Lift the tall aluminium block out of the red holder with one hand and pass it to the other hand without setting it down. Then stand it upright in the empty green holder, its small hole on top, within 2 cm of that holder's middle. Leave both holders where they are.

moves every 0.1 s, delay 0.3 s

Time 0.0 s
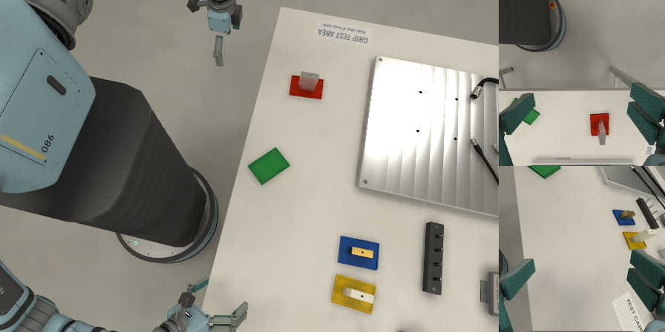C572 R483703233563564544577457453120e388666223 L482676396500600500523500597120e436609434

hold
R505495505502500500500 L505502500499500498500
R513488512504499501500 L512505501498500495500
R522482521506498501500 L522510503497501492500
R530478528508498502500 L530513504496501489500
R536479533509498502500 L535516505495500487500
R538482537509498503500 L539517505495500485500
R537487538508499503500 L539517505496500484500
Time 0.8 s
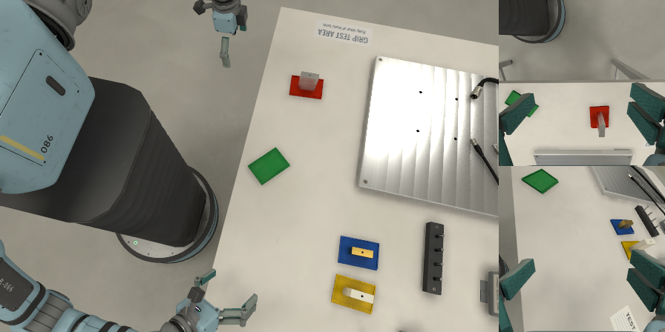C572 R494695243560561552579464450120e399668228 L492680397512599494525503597120e435616434

R537490540507500504500 L539518504496499483460
R536493541506500504500 L539518504496499483460
R535495541505500505500 L539517504496499483460
R534496541504500505500 L538517504497498483460
R533497543504501505500 L538518504498497483470
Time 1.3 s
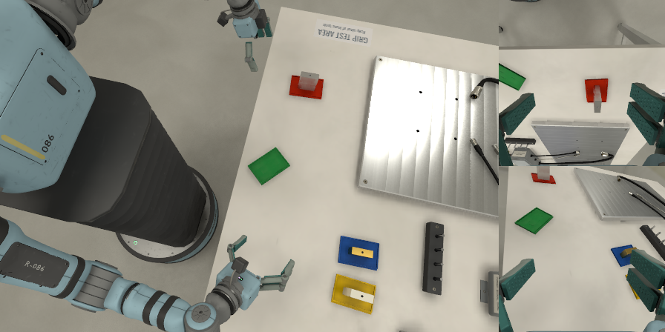C572 R512690262555557561582476448120e423665243 L510689399535592485526505596112e434635428

R531496543503502505500 L536519503499497484500
R531495544502502505500 L536519502499497484500
R528494542501502504500 L532518501500497485500
R523494538500503504500 L525516501500497487500
R517494531499503503500 L519514500501497490500
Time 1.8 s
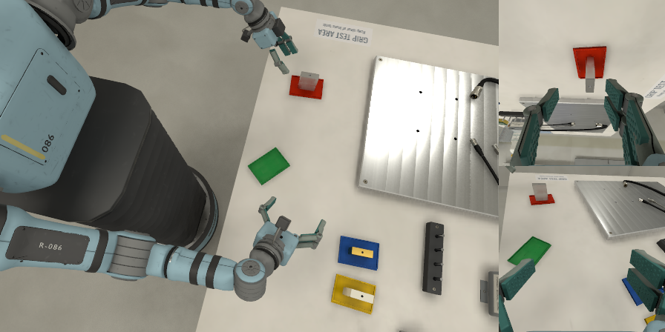C572 R531688286549557566584489447120e443653257 L531699401559578481525504597065e437651416

R511495521499503502500 L512511499501497493500
R506497512 L506507499501497496500
L502503499
R501500499
hold
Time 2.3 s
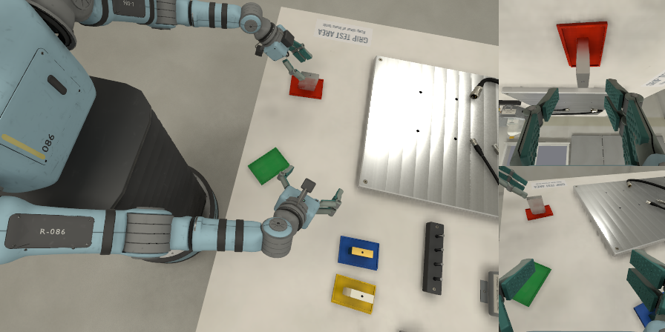C572 R539686301548560564583494444120e452640264 L540706400571569484521501598065e440657407

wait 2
L500499500
hold
R500499500e499506501 Le499502502
Re498509502
hold
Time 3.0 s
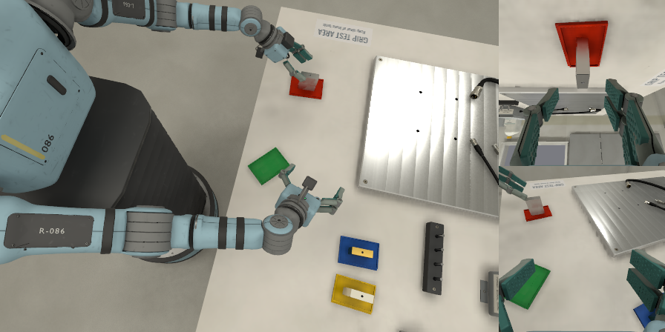C572 R539686301549560564582493444120e452640264 L540707400571568485521500598065e440657407

Re498510501 Le499504504
Re498513502 Le499506506
Re498516502 Le499508507
Re499514502 L500498500e499507507
Re499514502 Le499507507
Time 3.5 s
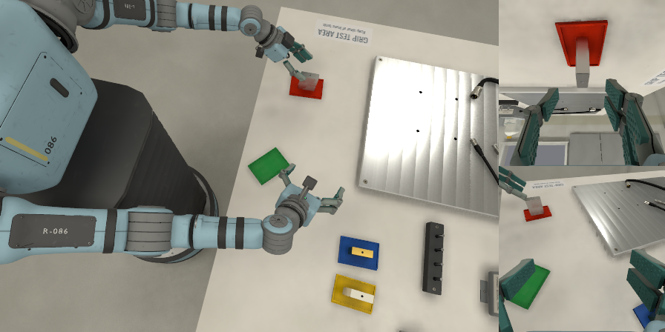C572 R539685301549560564582493444120e451645265 L540707400571568485521500598065e439660409

Re500515501 Le500508507
Re500516501 Le500509508
R500499500e501516501 Le500509508
Re501516501 Le500509508
Re502516501 Le501510508
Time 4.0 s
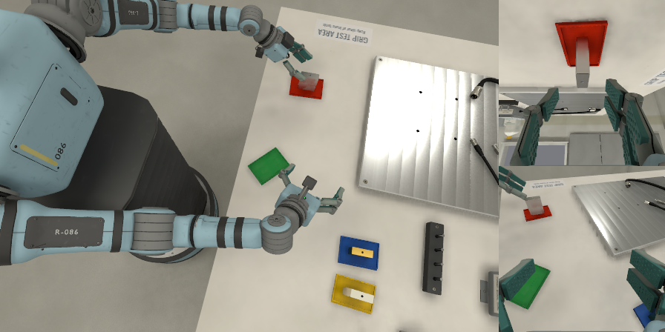C572 R539686301549560564582493444120e451653266 L540706400571569485520500598065e439665413

Re502516501 Le501510509
Re503516501 Le501510509
Re503515501 Le502510509
Re504514500 Le502509508
Re504514500 Le502509508
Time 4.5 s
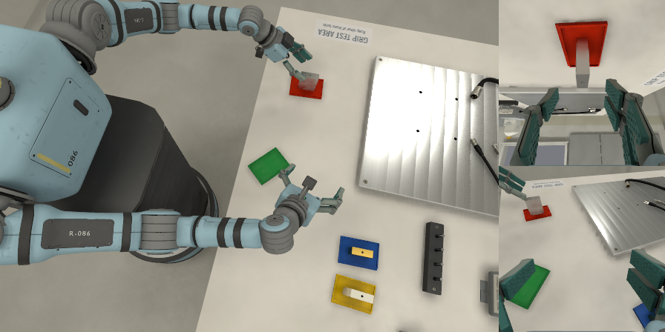C572 R539685301549560564582493443120e452662267 L540706400571568485520500598065e439670417

Re504513500 Le503509507
Re504513500 Le503509507
Re504512500 Le503509506
Re504512500 Le503509506
Re504511499 Le503509505
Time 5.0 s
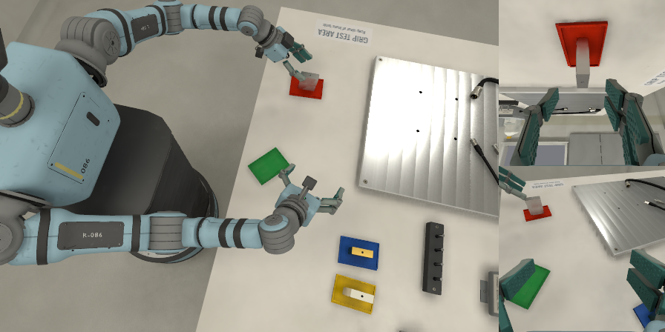C572 R539685301549560564582493443120e454670267 L540706400571568485520500598065e441675421

Re504511499 Le503509505
Re504510499 Le503510504
Re504510499 Le503510504
Re504510499 Le504511503
Re504509499 Le504512503
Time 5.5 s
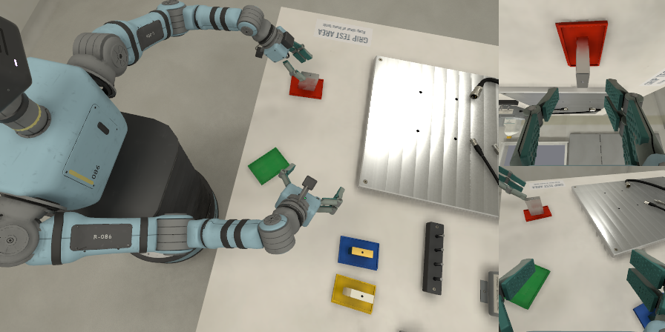C572 R539685301549560564582493444120e457676266 L540706400571568485520500598065e442681424

Re504509499 Le504512502
Re504508499 Le504512502
Re504507499 Le505513501
Re504508499 Le505515500
Re503507498 Le506515499
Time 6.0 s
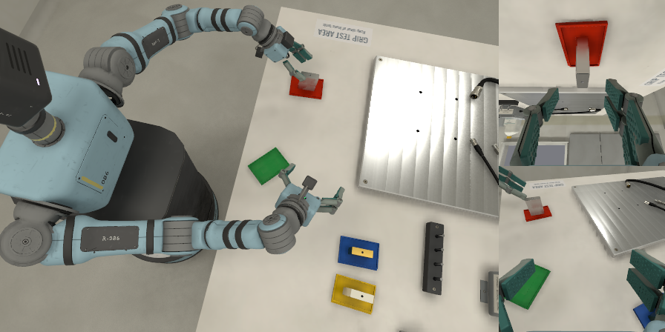C572 R539685301549560564582493444120e459680266 L540706400571568485521500598065e445687425

R500500500e503506499 Le506515499
Re503506499 Le506514498
Re502505499 Le505513498
Re502504499 Le505511498
Re502503499 L500501499e504510498
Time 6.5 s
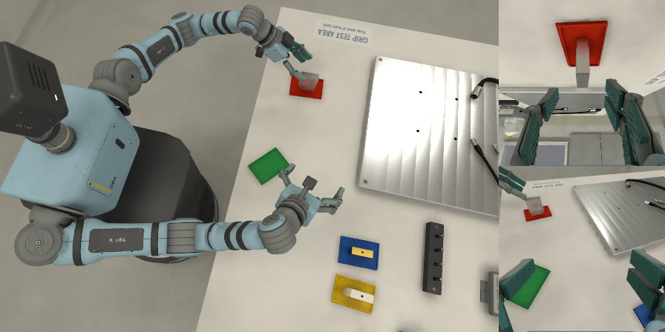C572 R539685301549560564582493444120e461684265 L540706400571568485521500598065e448695425

Re501503499 Le504508498
Re501503500 Le503507499
R500501500e500503500 L500501500e502506499
Le502505499
hold
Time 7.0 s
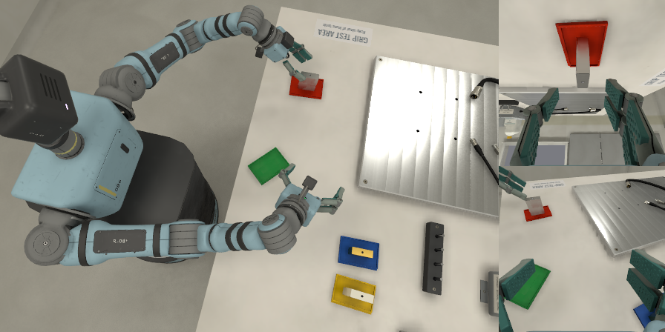C572 R539685301549560564582493444120e461685264 L540706400571568485521500598065e451700424

hold
hold
hold
L506509499
L512518499500501500500
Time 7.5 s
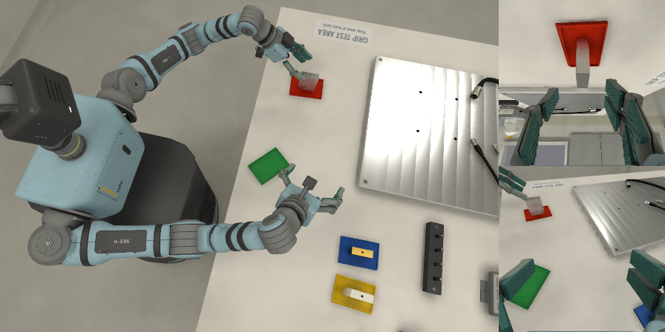C572 R539685301549560564582493444120e462685264 L540706400571568485521500598065e451701423

L515522498
L515521497
L512516497
L508511498
L503505499
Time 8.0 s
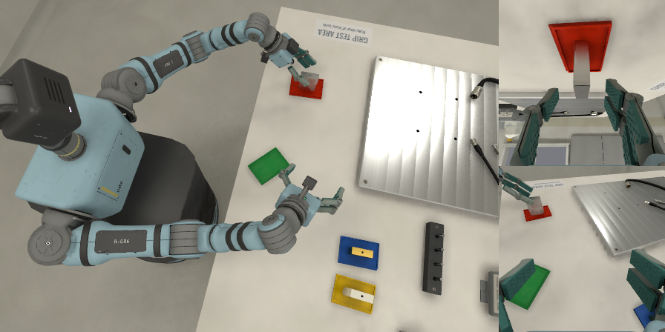C572 R539686301549560564582493444120e462685264 L546715400571569484522500598065e455707418

hold
L500500500
L500500500500500500460
L500500500500500500460
L500500500500500499460
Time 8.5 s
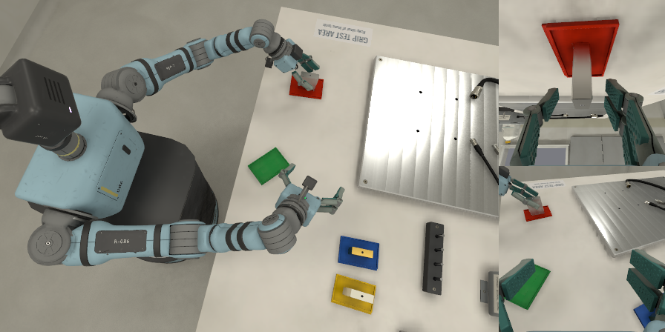C572 R539686301549560564582493444120e462685264 L548718399571568484522500598065e456709416

L500500500500500499460
L500500500500500500465
hold
hold
hold
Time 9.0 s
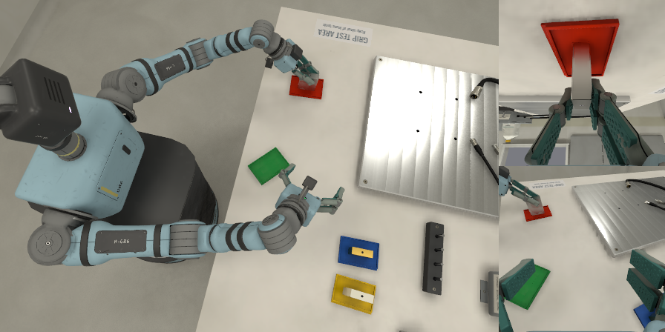C572 R539686301549560564582493444120e462685264 L548718399572568484522500598021e456709416

R499499499 L500484498
L500468495499501500500
R499499498 L500459484498503499500
R498499498 L501457470496504498500
R498498498 L502462458495506498500
R499499498 L502473450494508499500
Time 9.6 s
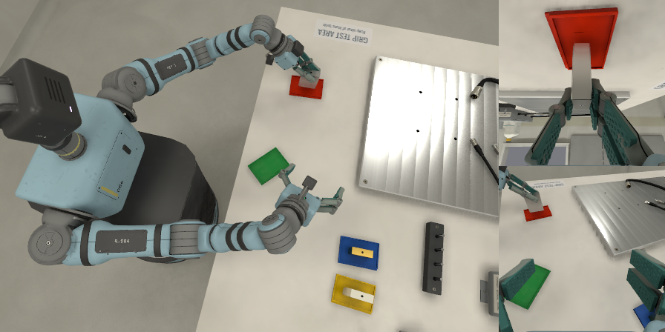C572 R539685301549560564582493444120e462685264 L548710398571568483523501597021e461706413

R499499498 L502481444493509500500
R498499498500501500462 L502485443493509501500
R498498498 L502489443494508501500
R498498498 L502491442494508501500
L501492443494508501500
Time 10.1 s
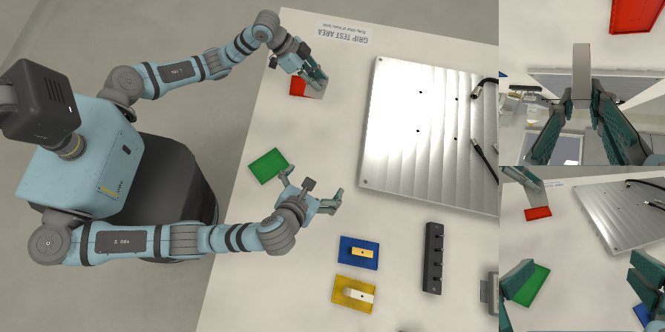C572 R539685300549560563582493443120e462686264 L549694370567565465536512593021e475704396

R499499499 L500493444494508501500
R499499499 L499495443494507501500
R498498498 L498496444494507501500
L497496445494507501500
R499499499 L497496449495506501500
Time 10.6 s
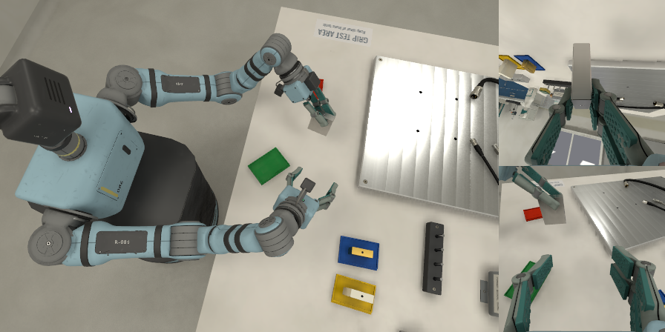C572 R538684299549560563582493443082e462686263 L550691342560563451547521586021e482704373

L497497459496505501500
R499499500 L497498470497504501500
R499499500 L498499485
R499499500 L499499496
L500499501499500500500
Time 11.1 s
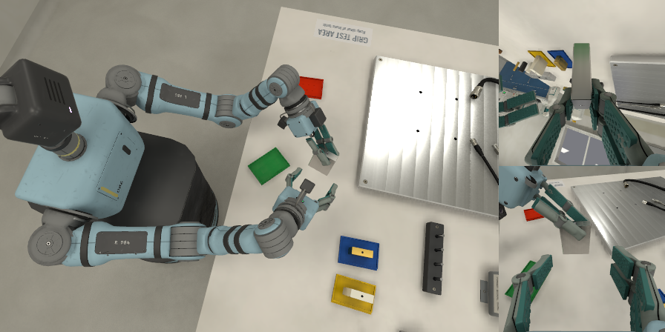C572 R538684298549560563582493443082e462686263 L549690315553561440555529578021e482702356

L500499501
R500501501
R503505505
R508510511501499500500
R511514516
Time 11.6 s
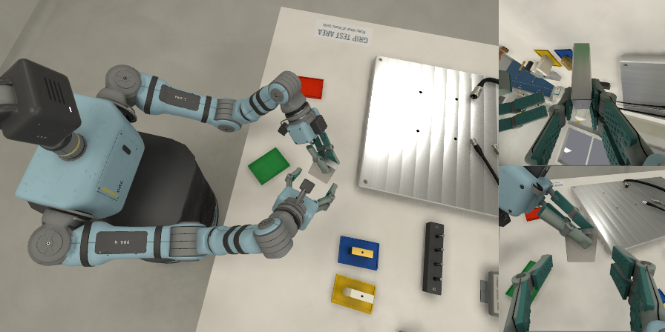C572 R538684298549560563582493443082e462686263 L548689313552560439556531577021e482702355

R512515517
R511514516
R510512513 L499499500
R507509510
R505505507
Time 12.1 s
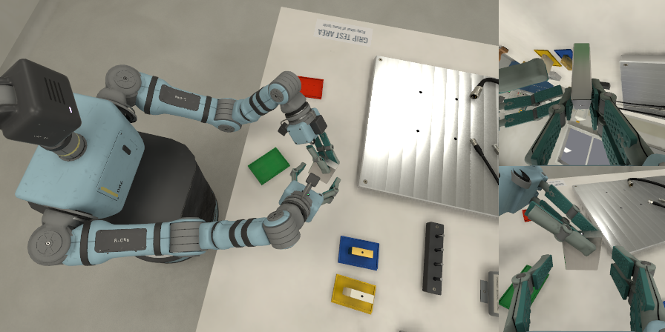C572 R544691306548559565583494444082e462683267 L548689313552560439556530577021e482702355

R503502504
R501500501
hold
R499500499500501500460
R499500500500501500460
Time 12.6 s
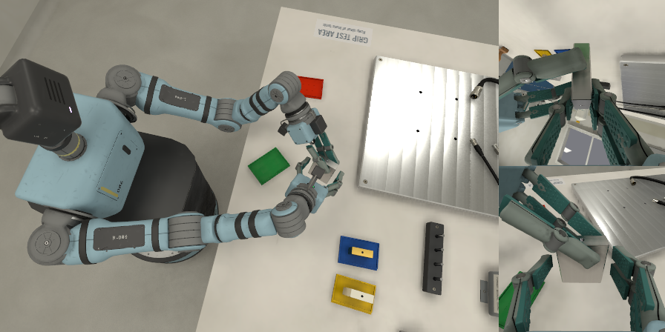C572 R546694310548559564582494444082e462680268 L548689313552560439556530577021e482702355

R500499500500500500460
R500500500500500500460
R500500500500500500490
R500499500500500500490
R499499500500500500490
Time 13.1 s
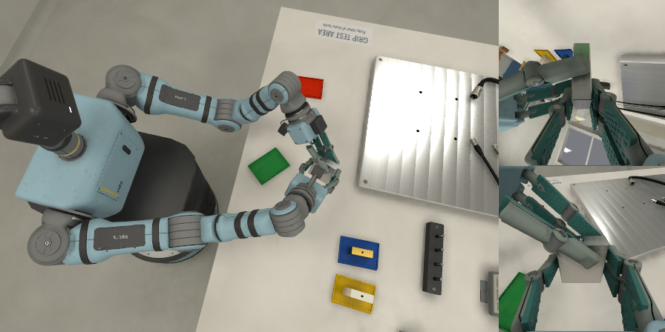C572 R546694309549559564582494443059e462681268 L548689313552560439556530577021e482702355

hold
hold
hold
hold
hold
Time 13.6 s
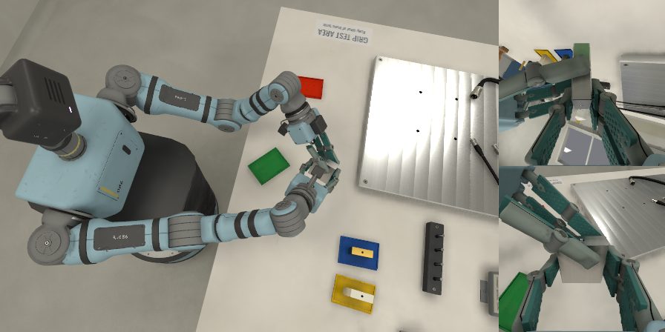C572 R546694310549559564582494443059e462681268 L548689313552560439556531577021e482702355

hold
hold
R500499500
hold
hold
L499500500500500500516
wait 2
R499498500
R498499500501499500500 L498498501
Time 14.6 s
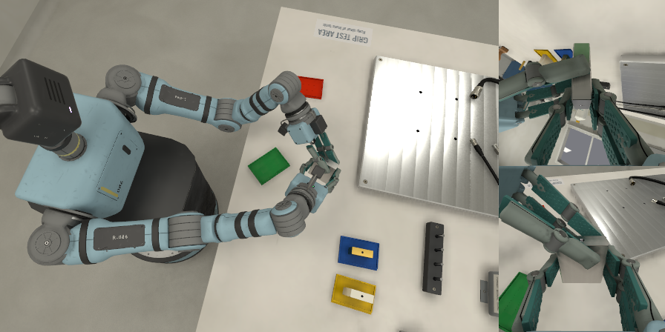C572 R546694310549559564582494443059e462681268 L548690313552560439556531577026e482702355

R489506502503493501500 L492490509
R479512505506486502500 L484481518499500499530
R470517510509480502500 L478474526498501498500
R463519514511476501500 L476472529496502498500
R460520516512474500500 L479476525496502498500
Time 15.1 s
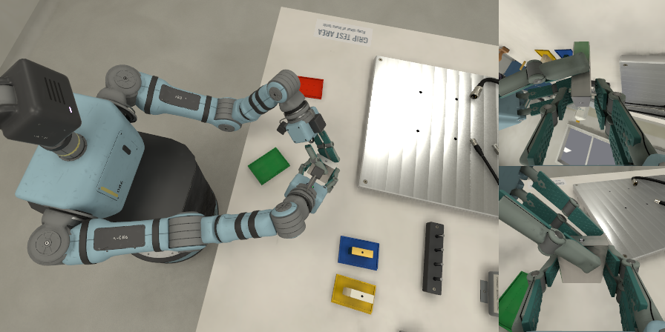C572 R543696310544558569586496449059e461685267 L546687316552560439556531577037e483702359

R458521517512474500500 L485483518497501499500
R459523517512476499500 L493491509
R462525517512479499500
R472524514508485499500 L500499500500501500500
R483521509504492499500
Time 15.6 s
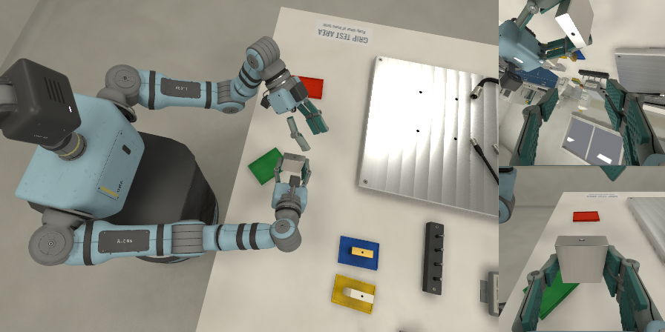C572 R522708319505539592600502494059e459697266 L536675328554554435558533575067e483700371

R492512504502496499500
R497503501
hold
L499500500
R499501500
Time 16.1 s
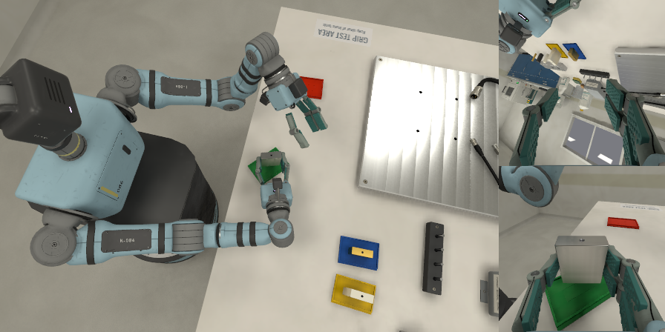C572 R514717324492531595600500509059e458701267 L536675328553554435558533574067e483699372

R499506500
R499511500
R500512500499501500500
R500511500
R500508500
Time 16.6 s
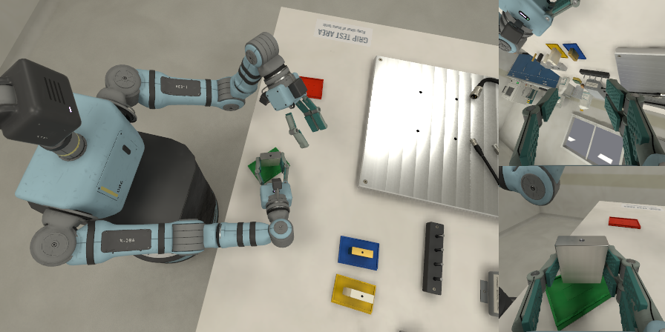C572 R513719324492531595600500509059e458701267 L536675328553554435558533574067e483699372

R500506500
hold
hold
hold
hold
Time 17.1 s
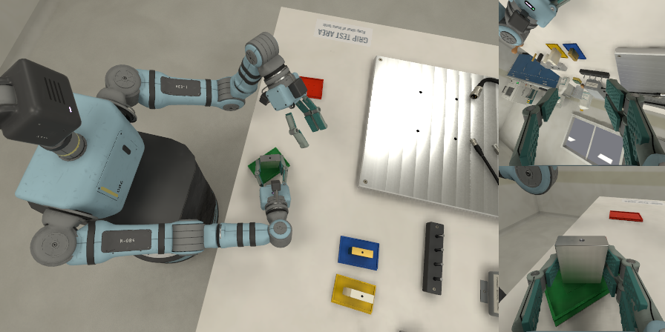C572 R513724324492532594600500508059e458702267 L536675328553554435558533574067e483699372

hold
R500501499
hold
hold
R500501499500500500516
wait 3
R500500500
hold
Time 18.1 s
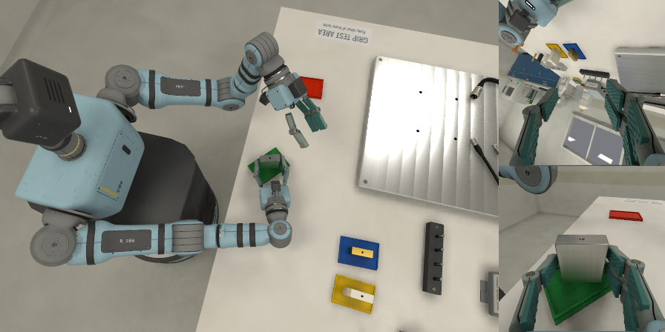C572 R513724324492532594600500508075e458702267 L536675328553554435558533574067e483699372

R500495494
R501485482
R502474473499499500530
R503465469497499500500
R502464472496499500500
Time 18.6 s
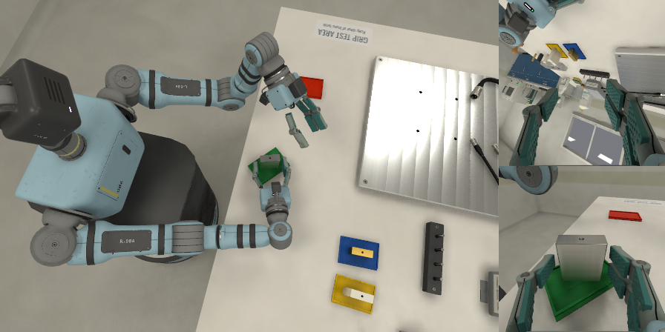C572 R514721320493532594600500508076e458702265 L536675328553554435558533574067e483699372

R500470479497500500500
R499481489498500500500
R500492496
hold
R499499500
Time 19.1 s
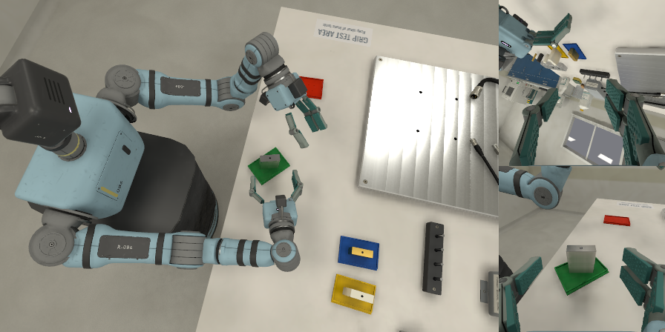C572 R515706307493538592600500507106e460695258 L536675328553554435558533574067e483699372

R499499500
hold
hold
hold
hold
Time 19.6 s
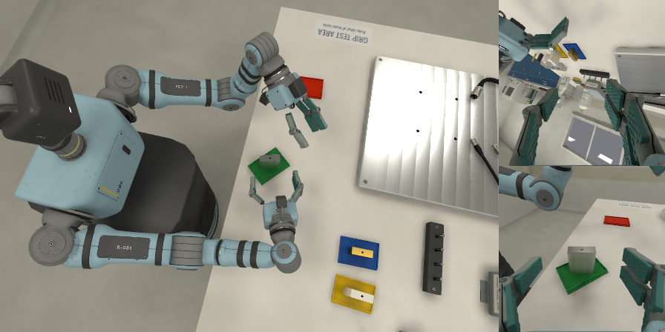C572 R515705307493538592600500508106e460694258 L536675328553554435558533574067e483699372

hold
hold
hold
hold
hold
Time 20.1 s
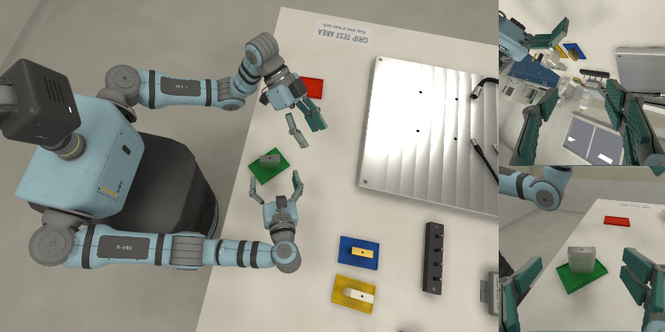C572 R515705307493538592600500508106e460694258 L536675328553554435558533574067e483699372

hold
hold
hold
hold
hold
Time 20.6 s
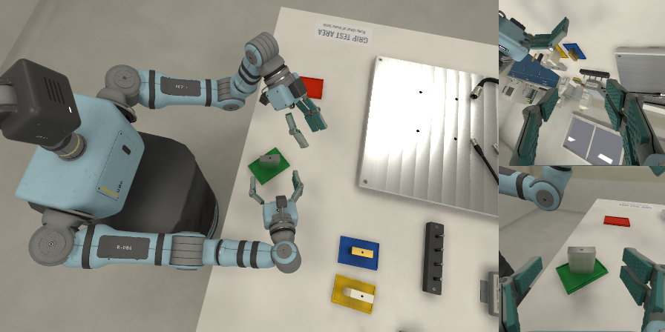C572 R515705307493538592600500508106e460694258 L536675328553554435558533574067e483699372

done
